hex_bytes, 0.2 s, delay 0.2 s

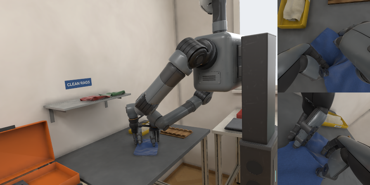R 56 480 1150, 2 100 0, 3 0 100, 42, tips 17 18 123, 26 76 125, 6 76 124, -15 76 121. L -29 475 1155, 9 82 -56, -2 -57 -82, 0, tips 15 -35 124, 24 -51 125, 6 -53 125, -13 -48 121. Base. Camera 502, -1 13 99, 100 8 0

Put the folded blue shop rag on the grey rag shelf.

80B7E68448008008008FB800800800800800800800800800800800800800800800800800800FFF800800800800800800800800800800800800800800800
